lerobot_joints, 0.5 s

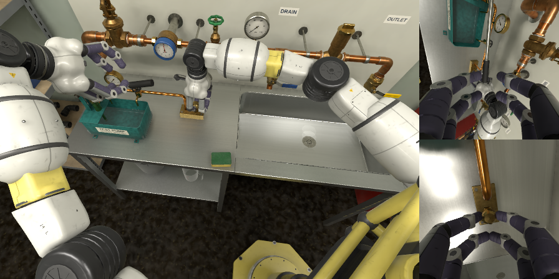R joints 100 6 -105 44 101 -87 91, 946 -150 88, 6 -8 -99, 58 -81 10, 29, tips 28 -27 234, 29 27 234, -29 11 228, -29 -10 228. L joints 101 17 -60 35 -78 88 -15, 1005 171 429, 24 -66 -71, 70 -39 60, 38, tips 29 32 234, 29 -31 234, -29 -31 234, -29 31 234. Torso joints 588. Camera 339 297 965, 40 -34 -85, -64 -77 1
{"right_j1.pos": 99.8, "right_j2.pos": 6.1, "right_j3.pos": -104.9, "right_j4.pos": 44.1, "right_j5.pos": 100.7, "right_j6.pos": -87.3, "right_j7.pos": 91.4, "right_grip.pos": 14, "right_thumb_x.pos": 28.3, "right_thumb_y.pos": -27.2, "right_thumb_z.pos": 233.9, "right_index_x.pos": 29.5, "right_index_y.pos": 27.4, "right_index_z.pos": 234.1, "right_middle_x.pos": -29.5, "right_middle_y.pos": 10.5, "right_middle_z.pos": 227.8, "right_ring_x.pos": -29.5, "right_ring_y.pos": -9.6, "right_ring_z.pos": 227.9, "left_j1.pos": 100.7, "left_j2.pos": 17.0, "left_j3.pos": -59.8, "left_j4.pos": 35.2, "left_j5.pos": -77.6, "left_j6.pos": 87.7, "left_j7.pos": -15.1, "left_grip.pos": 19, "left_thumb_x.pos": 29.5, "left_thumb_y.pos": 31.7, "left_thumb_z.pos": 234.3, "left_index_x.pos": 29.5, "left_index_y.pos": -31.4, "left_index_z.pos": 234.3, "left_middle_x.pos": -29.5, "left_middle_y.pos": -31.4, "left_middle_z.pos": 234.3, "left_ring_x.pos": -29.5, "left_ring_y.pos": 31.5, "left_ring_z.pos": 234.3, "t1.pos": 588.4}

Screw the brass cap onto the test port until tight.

{"right_j1.pos": 99.3, "right_j2.pos": -0.4, "right_j3.pos": -107.5, "right_j4.pos": 34.3, "right_j5.pos": 104.1, "right_j6.pos": -91.1, "right_j7.pos": 137.3, "right_grip.pos": 7, "right_thumb_x.pos": 29.0, "right_thumb_y.pos": -3.7, "right_thumb_z.pos": 224.7, "right_index_x.pos": 29.5, "right_index_y.pos": -5.6, "right_index_z.pos": 219.8, "right_middle_x.pos": -29.5, "right_middle_y.pos": -3.6, "right_middle_z.pos": 221.5, "right_ring_x.pos": -29.5, "right_ring_y.pos": 4.4, "right_ring_z.pos": 221.6, "left_j1.pos": 100.8, "left_j2.pos": 17.1, "left_j3.pos": -59.8, "left_j4.pos": 35.4, "left_j5.pos": -77.6, "left_j6.pos": 87.7, "left_j7.pos": -14.9, "left_grip.pos": 19, "left_thumb_x.pos": 29.5, "left_thumb_y.pos": 31.7, "left_thumb_z.pos": 234.3, "left_index_x.pos": 29.5, "left_index_y.pos": -31.8, "left_index_z.pos": 234.4, "left_middle_x.pos": -29.5, "left_middle_y.pos": -31.8, "left_middle_z.pos": 234.4, "left_ring_x.pos": -29.5, "left_ring_y.pos": 31.9, "left_ring_z.pos": 234.4, "t1.pos": 587.6}
